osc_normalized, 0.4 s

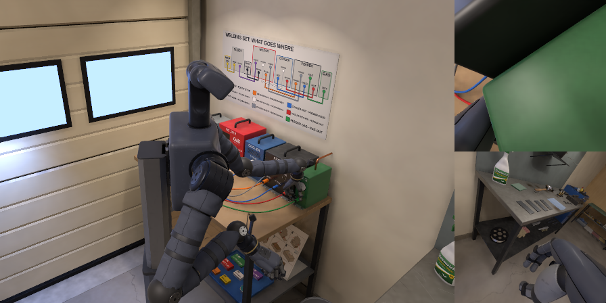R 289 -200 984, 16 10 -98, 86 -50 9, 23, tips 15 28 124, 24 66 126, 6 66 125, -10 41 66, -22 39 60. L 591 418 875, 32 -29 -90, 48 -77 42, 23, tips 15 -28 124, 23 -66 125, 6 -66 125, -10 -41 64, -22 -39 57. Base. Camera -27 -1143 1938, 13 89 -44, 99 -14 3

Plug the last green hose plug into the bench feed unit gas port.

[0.000, 0.000, 0.000, 0.000, 0.000, 0.000, 0.52, 0.000, 0.000, 0.000, 0.000, 0.000, 0.000, 0.000, 0.000, 0.000, 0.000, 0.000, 0.000, 0.000, 0.000, 0.000, -0.140, -0.012, 0.125, 0.000, 0.000, 0.000, 0.50, 0.000, 0.000, 0.000, 0.000, 0.000, 0.000, 0.000, 0.000, 0.000, 0.000, 0.006, 0.010, 0.000, 0.000, 0.006, 0.000, 0.000, 0.000]
